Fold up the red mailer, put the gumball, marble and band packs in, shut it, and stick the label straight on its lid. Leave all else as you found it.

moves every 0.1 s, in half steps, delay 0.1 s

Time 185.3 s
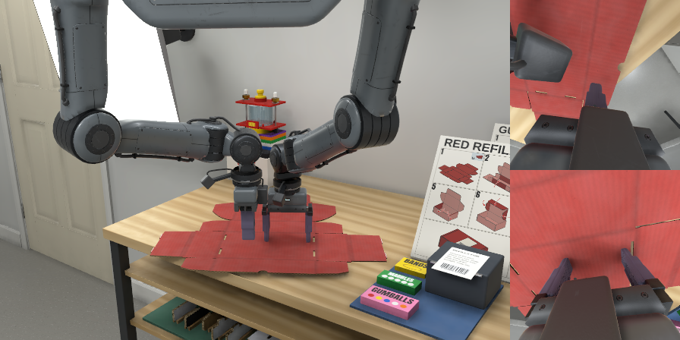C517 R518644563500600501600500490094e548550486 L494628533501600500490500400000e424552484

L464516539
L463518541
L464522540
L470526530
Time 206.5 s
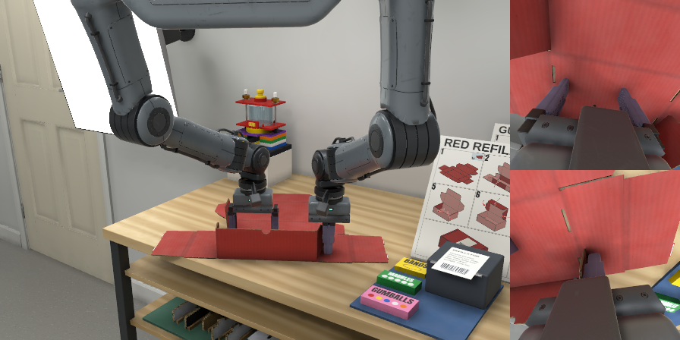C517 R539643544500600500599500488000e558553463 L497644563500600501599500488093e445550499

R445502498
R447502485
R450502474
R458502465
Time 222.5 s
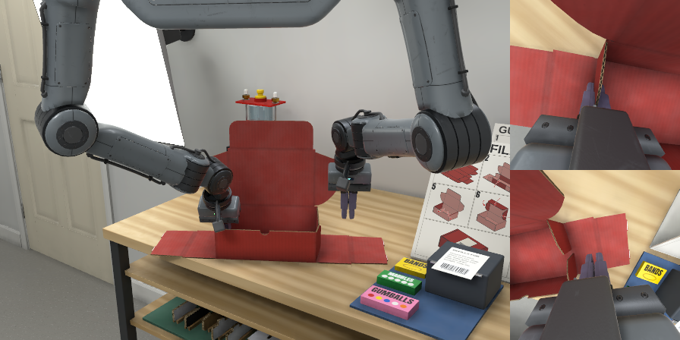C517 R553621547504597523599500486006e571549447 L478642564506591542599500486007e413550490

R587550456476502497500
R576556462480500496500
R561560466482500497500
R538556480
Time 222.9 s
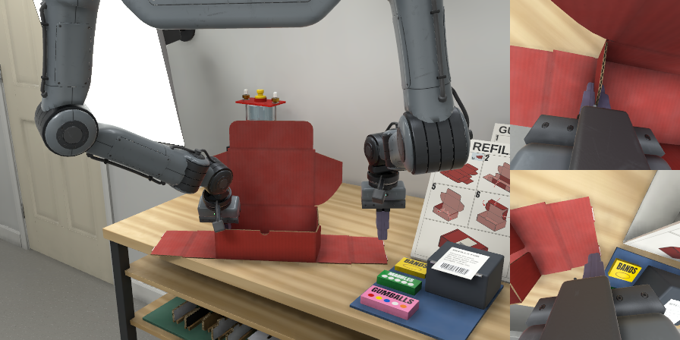C517 R573634537505600504599495486000e567550449 L478642564506591542599500486007e413550490

R513548489496502499500
R503534495
R501518497
R503508495
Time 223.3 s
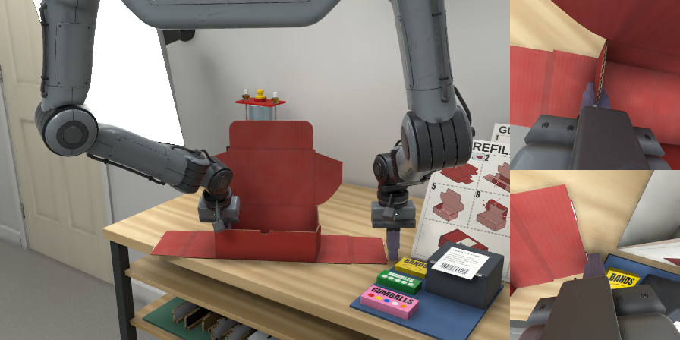C517 R578643534506600499599494485000e569551454 L478642564506591542599500486007e413550490

hold
hold
Re518496503
R501504497e536494508
Re546492513
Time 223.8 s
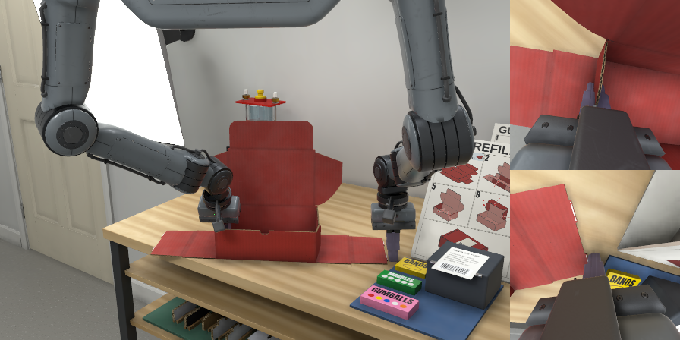C517 R578644534506600499599494485000e571550454 L478642564506591542599500486007e413550490

Re551490515
Re552486519
Re551484522
Re552484526
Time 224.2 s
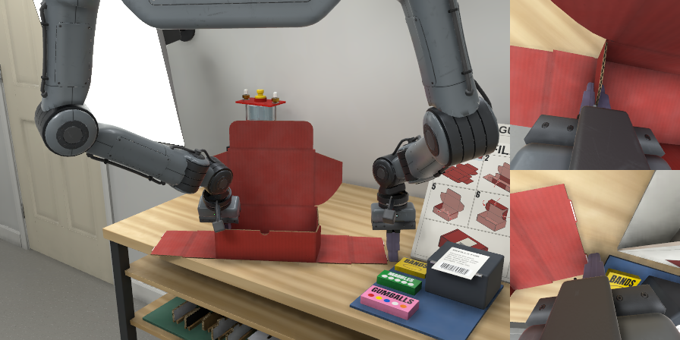C517 R578644534506600499599494485000e581548457 L478642564506591542599500486007e413550490

Re553482528
Re552480532
R499504498e551478534
Re547476536
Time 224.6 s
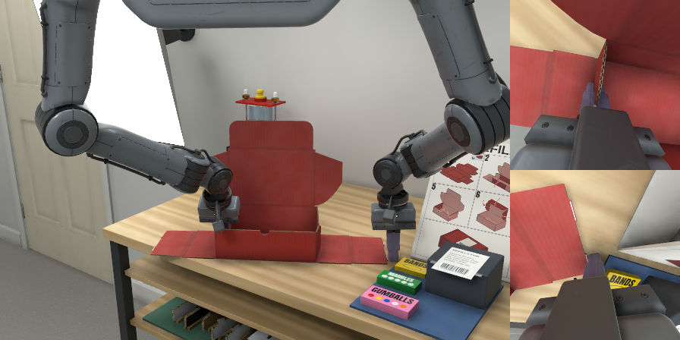C517 R578644534506600499599494485000e592544463 L478642564506591542599500486007e413550490

Re544474539
R499504498501500502500e539476536
R493504498502498506500e526484521
R487504500502498512500
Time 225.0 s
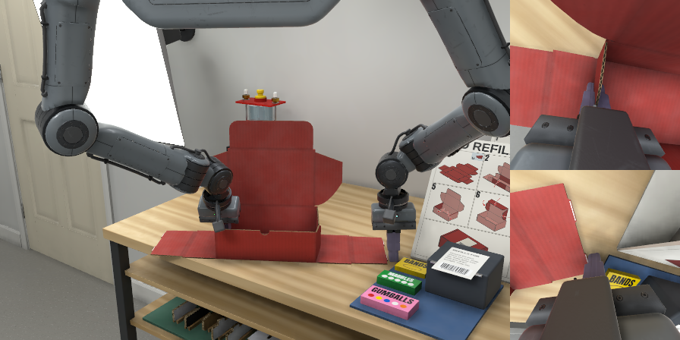C517 R578644534505600499599494485000e601539470 L478642564506591542599500486007e413550490

R484504501
R481502500
R485496498
R485490498
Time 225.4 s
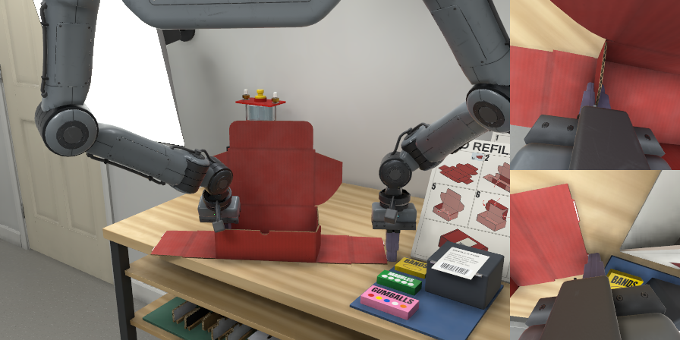C517 R577644535501600500599499486000e602538471 L478642564506591542599500486007e413550490

R485482498502500506500
R482476497502500508500
R479472498501498510500
R477470499502498512500
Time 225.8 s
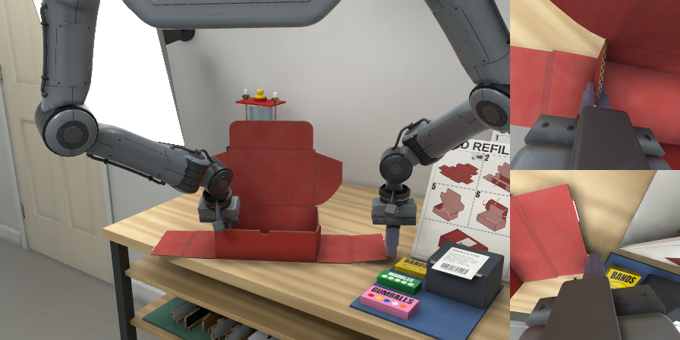C517 R577642535501600500599499486000e604538470 L478642564506591542599500486007e413550490

R473468500502500514500
R468468499502500514500
R463470501502500514500
R456472501503500516500
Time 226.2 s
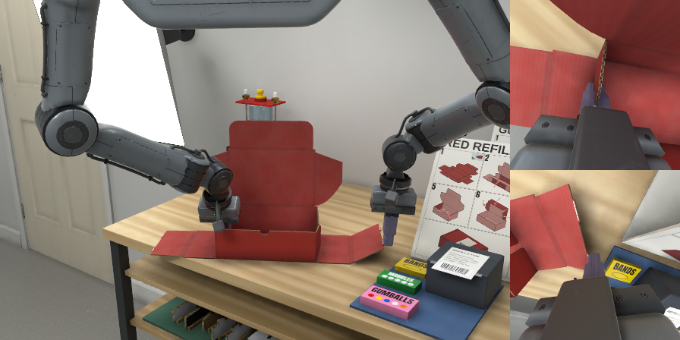C517 R574634535493600501599507486000e605537469 L478642564506591542599500486007e413550490

R451474503502500520500
R446480502503498522500
R442488503505498522500
R442494503504500520500
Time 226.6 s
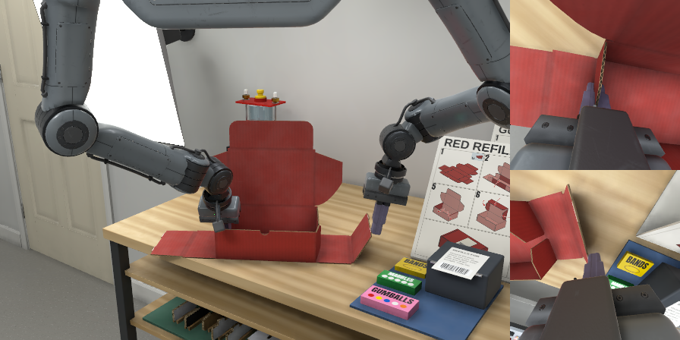C517 R566627536482598502597518486000e605537468 L478642564506591542599500486007e413550490

R444502503502500518500
R454508502500500515500
R473524500500500508500
R492542500
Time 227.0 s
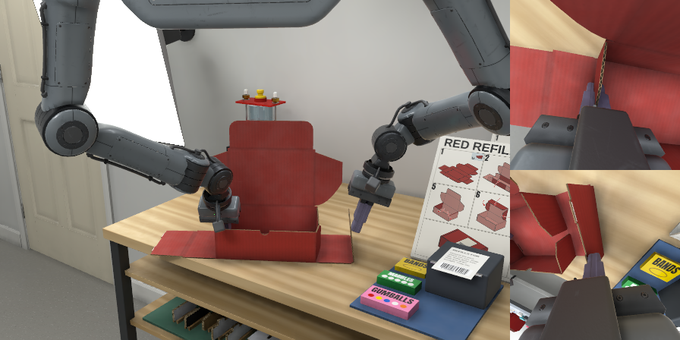C517 R555627538470595504594530487000e602539468 L478642564506591542599500486007e413550490

R509550503501500496500
R519550507499500490500
R525548507497500484500
R523546505498500482500
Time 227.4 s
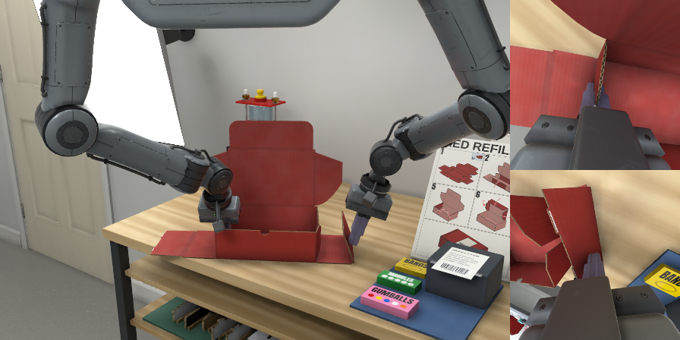C517 R555637539471596504595529487000e598541471 L478642564506591542599500486007e413550490

R513536502499500484500
R502524499497500484500
R492512500497500484500
R485504500499500484500
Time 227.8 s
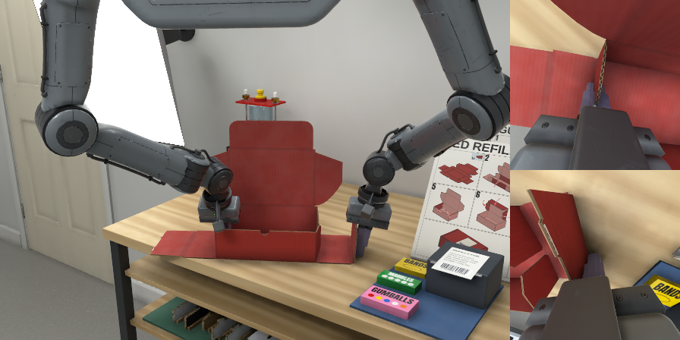C517 R558644541483599502598517487000e595543474 L478642564506591542599500486007e413550490

R479504500500500485500
R477504499500500492500
R477500499501500502500
R477494499502500514500
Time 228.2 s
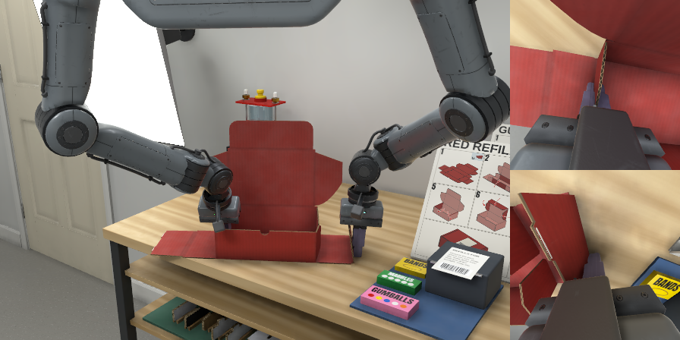C517 R558644541495600501599505486000e593544476 L478642564506591542599500486007e413550490

R477488499503500522500
R475482500504500526500
R473480500504500532500
R469476501505500536500
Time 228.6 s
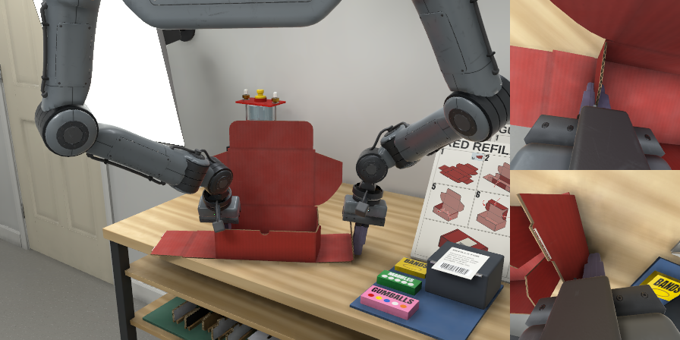C517 R557642541485599502598515486000e594543474 L478642564506591542599500486007e412550490

R463472503506500540500
R457470503507500542500
R449468504506500540500
R439468505506500538500
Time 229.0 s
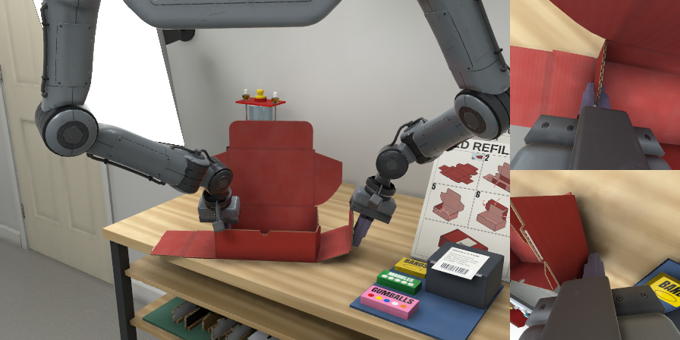C517 R555636541461592505591539487000e598541472 L478642564506591542599500486007e412550490

R428472506506500538500
R428478506505500536540
R473482500503502522540
R532478494502502508540
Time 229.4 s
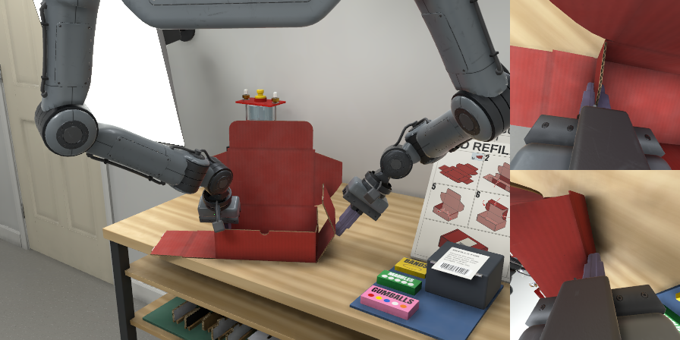C517 R543630543439579508578562489000e596542472 L478642564506591542599500486007e413550490

R537476492501500502540
R517480493500500500540
R486488496500500500529
R463496501
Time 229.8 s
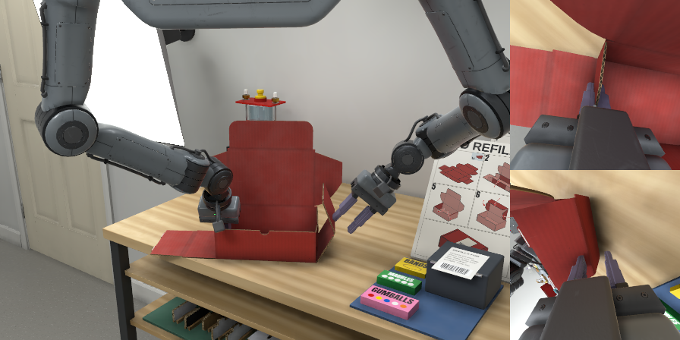C517 R548625543437577509576564489043e599540470 L478642564506591542599500486007e413550490

R447502506
R449504504
R468504499
hold
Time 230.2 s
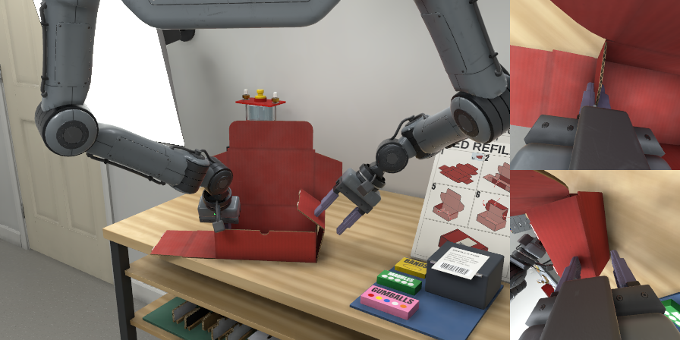C517 R539624544436577509576564489058e595543470 L478642564506591542599500486007e413550490

hold
hold
hold
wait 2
R503504495
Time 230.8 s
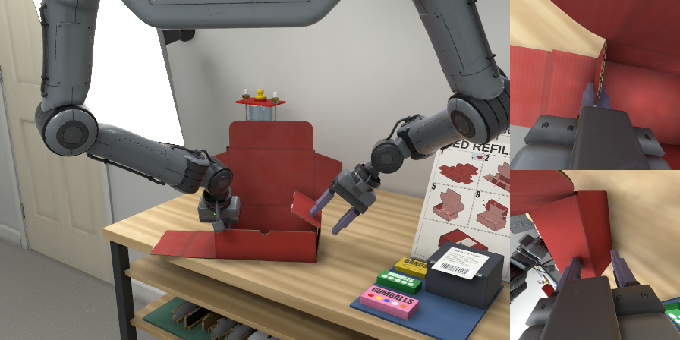C517 R537625544436577509576564489058e595543471 L478642564506591542599500486007e413550490

hold
R503502495
hold
hold
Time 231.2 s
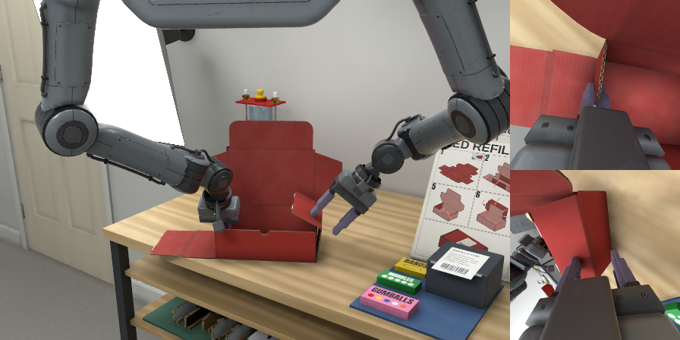C517 R538625544436577509576564489058e595543470 L478642564506591542599500486007e413550490

hold
R492500507508502493500
R483496520516506484500
R478498524520508477500
R481500521521510473500
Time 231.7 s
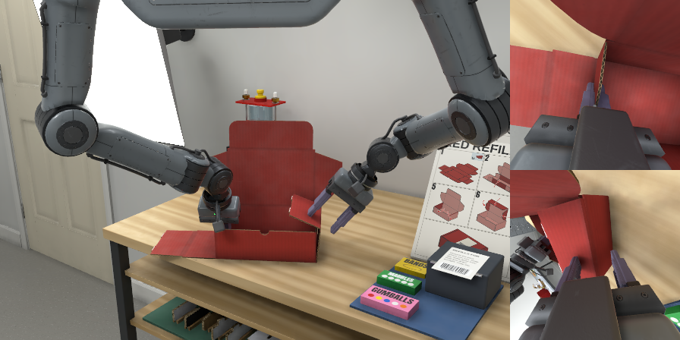C517 R536624546441579515579561491058e594544468 L478642564506591542599500486007e413550490

R485502513515508474500
R492502507510506480500
R493504504509506482500
R494506502509506482500
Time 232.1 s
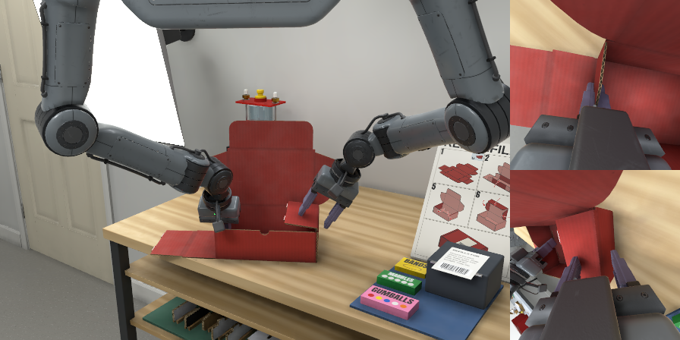C517 R532624550457586527588546493058e591545462 L478642564506591542599500486007e413550490

R494506502509504482500
R496506501507504481500
R497506503507504481500
R497508505509506481500
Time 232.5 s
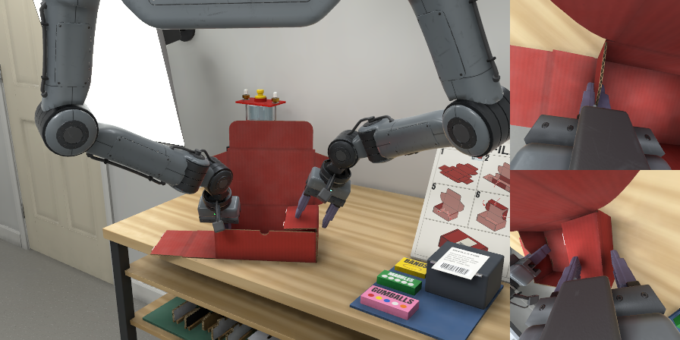C517 R531625551468589534593536493058e589546460 L478642564506591542599500486007e413550490

R499512509509506474500
R499516509507506468500
R500520508502508468500e491504545
R503522503501508470497
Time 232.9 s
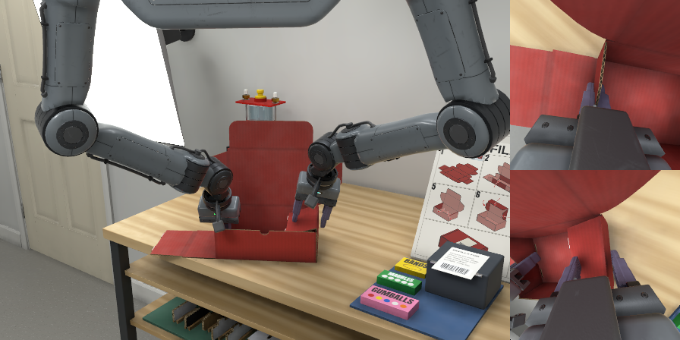C517 R530627553488591540598517490058e587547463 L478642564506591542599500486007e413550490

R505526503498504480500
R506532498492502488490
R510536497488502495500
R511536496485502500479
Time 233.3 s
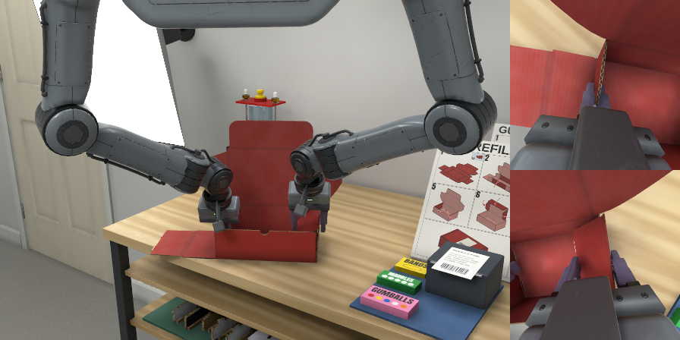C517 R530632554504592539599502487058e584548471 L478642564506591542599500486007e413550490

R513536494484500501500
R508534493484500503490
R512532490488500502490
R508528491492500500490
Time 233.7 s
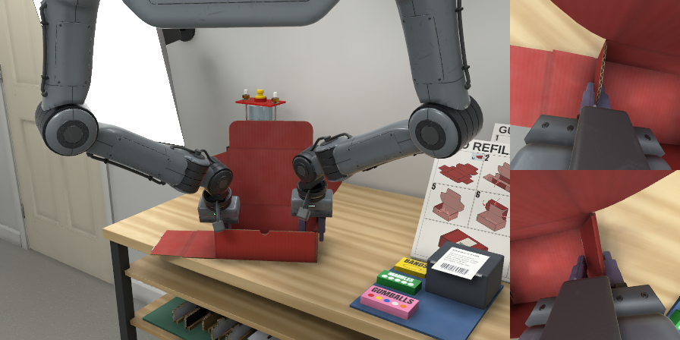C517 R533639554504596527599500486030e578549471 L478642564506591542599500486007e413550490

R514520491496500499490
R518510492500500500472
R518506492499500498500
R517506493
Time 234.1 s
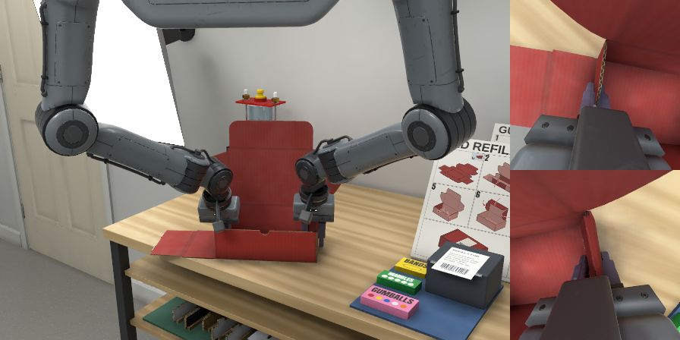C517 R534642554503597524599501486024e576550471 L478642564506591542599500486007e413550490

hold
hold
hold
hold
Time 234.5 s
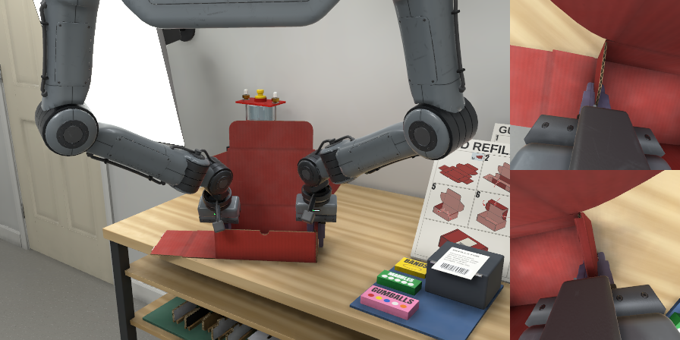C517 R535643554503597523599500486014e577550471 L478642564506591542599500486007e413550490

hold
hold
hold
hold
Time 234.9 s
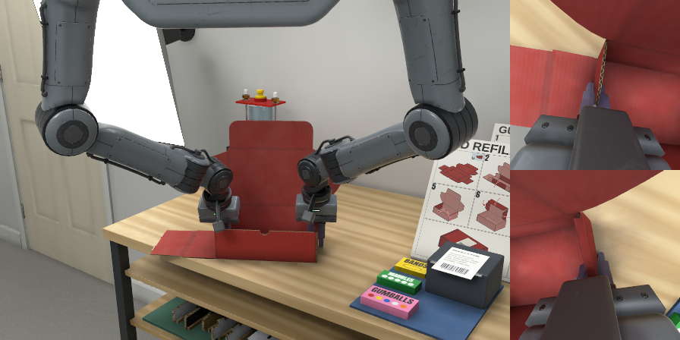C517 R535643554504597524599500486013e577550471 L478642564506591542599500486007e413550490

hold
hold
R505506496515500500506
R505508496527500498500
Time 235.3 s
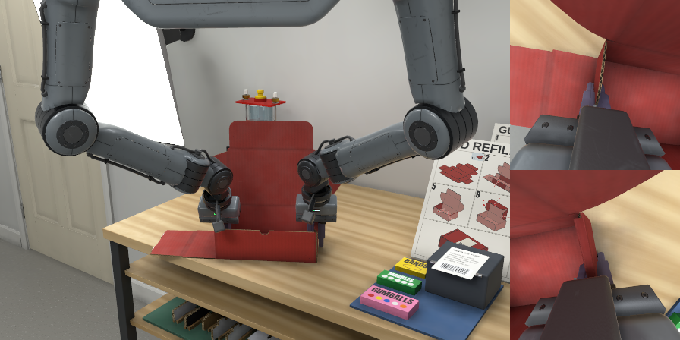C517 R535643554504597524599500486012e577550472 L478642564506591542599500486007e413550490

R505514494532500496500
R504520492532500496506
R505526488529500497500
R503530482520500498506
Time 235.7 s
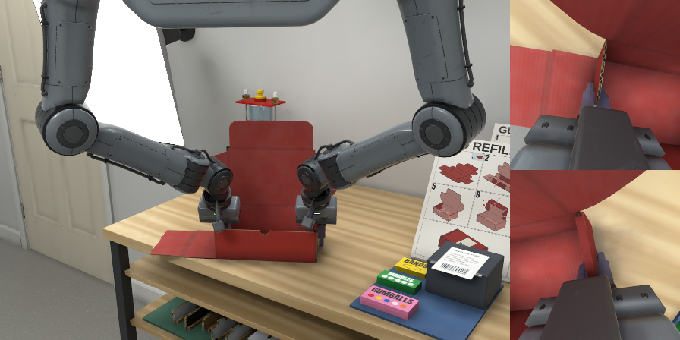C517 R535642555505594535599500486014e581549471 L478642564506591542599500486007e413550490

R502534480
R502536479
hold
hold
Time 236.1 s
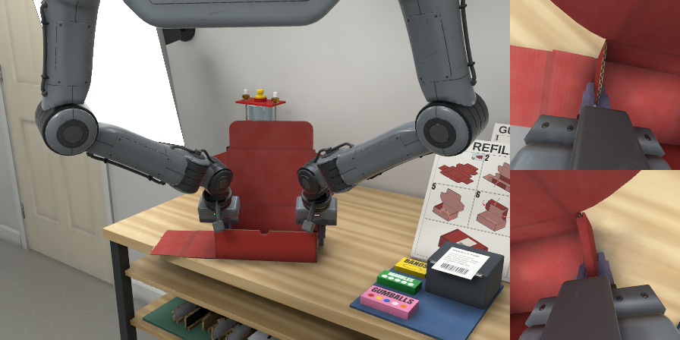C517 R535642556505592538599500486014e581548471 L478642564506591542599500486007e413550490

R502520485506500498540 L500514494500500500523
R502506493502500499540 L501504497
R501504497504500501540 L502502499
R502504499506500500540 L501498497
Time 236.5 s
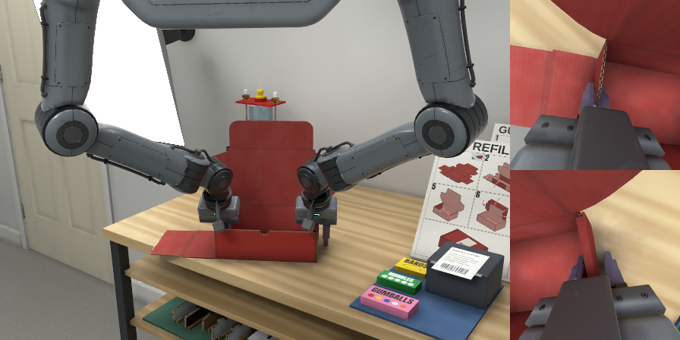C517 R535642555505593536599500486042e581549471 L478642564506591542599500486007e413550490

R502504499506500500540 L500472492498500501500
L497442484496500501500
R495506497499500498500 L492420480496500501500
R488506495493500498500 L489408478494500502500
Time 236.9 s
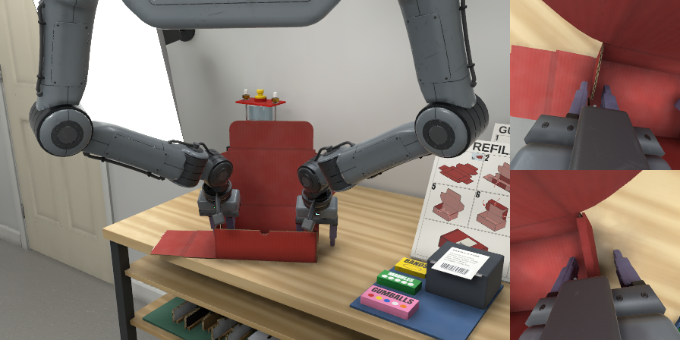C517 R535642555505593537599501485067e581549471 L478638563506591541599500486028e410549488

R482504495490500501500e487504511 L466418484488500502500
R480502496488500502500 L437438493482500502470
R480500496487500500500 L414474500478500503500
R480500496487500498500 L402510501477500505500
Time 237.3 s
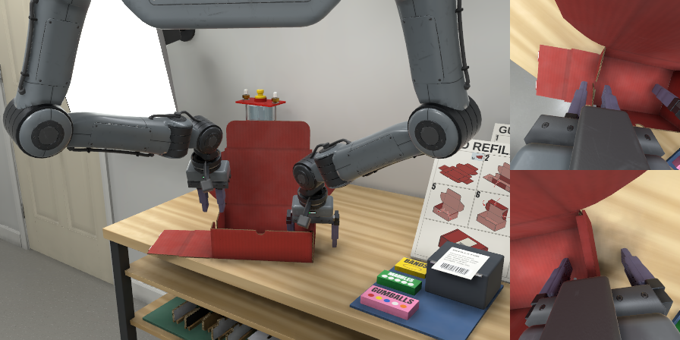C517 R532642554505596529599499486094e578550473 L470618559505594533599499486030e404548479

R482500495485500498500 L400534496477498505500
R484500497485500500500 L401544491477498505500
R484500495487500500500 L403550486478500503500
R486500496489500499500 L409554483478500503500
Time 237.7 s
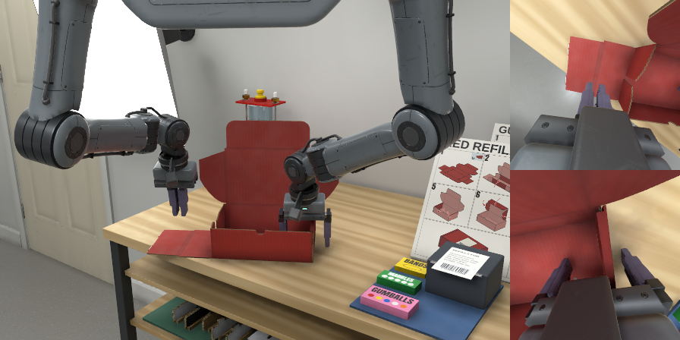C517 R528642553505598519599497486094e572551475 L449623558502599515599500487003e415550469

R491504499494500500500 L422560485480500504500
R496508501 L441564491486500502500
R502512499 L467560496492500502500
R503514495 L491552499
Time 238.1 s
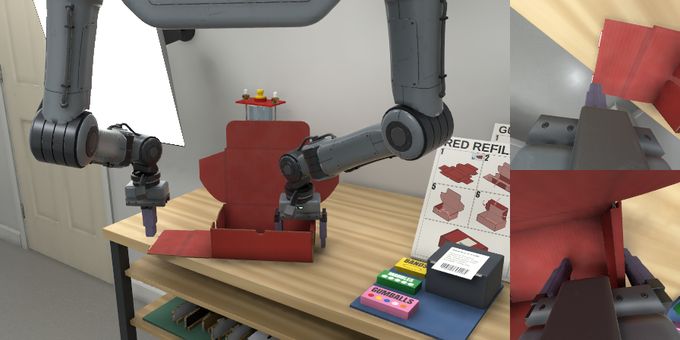C517 R526643553506599514599496486094e568551476 L432636555500600501599500486000e418551473

R504518492 L498536501
R505522490 L497518499
R505524488 L497508499
hold
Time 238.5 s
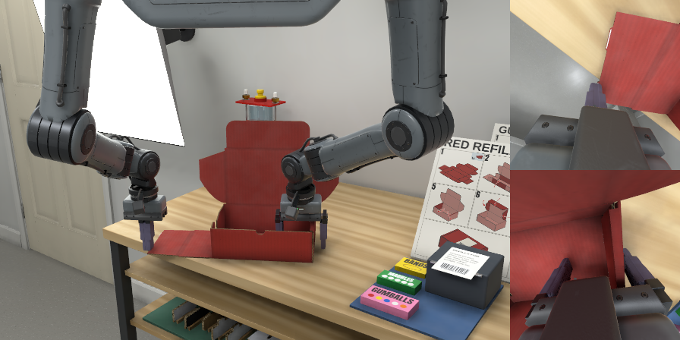C517 R526643553503599514599499486093e568551475 L431644555500600500599500486000e415551477

hold
Le491500505
L499508498e477496513
Le463492522
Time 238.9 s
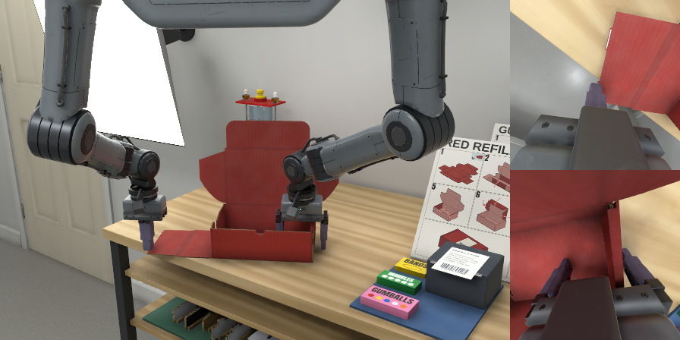C517 R526643553502599515599500486093e568551475 L431644555500600500599500486000e415551477

Le455488529
Le454486533
Le454484535
Le455482537
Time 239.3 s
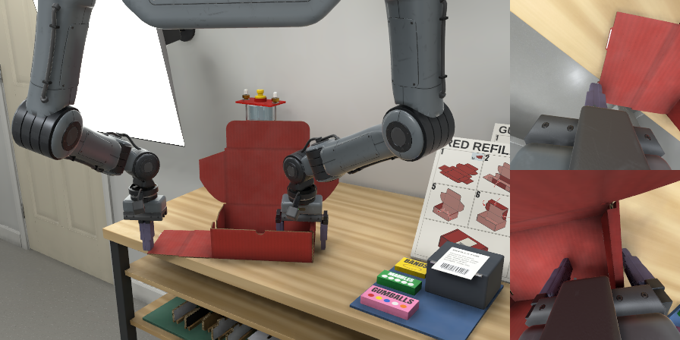C517 R526643553502599515599500486093e568552475 L431644555500600500599500486000e407549482

Le458480538
Le460478540
Le463476543
Le466476544
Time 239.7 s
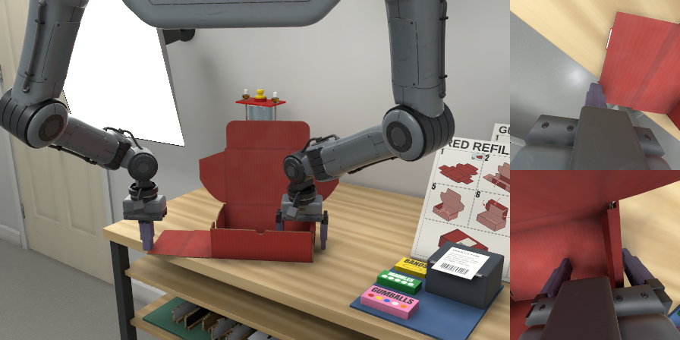C517 R526643553502599515599500486093e568551475 L431644555500600500599500486000e398545490

Le469476543
L498508501e477480534
L497508503e490490522
L497508505500502500500e501498510
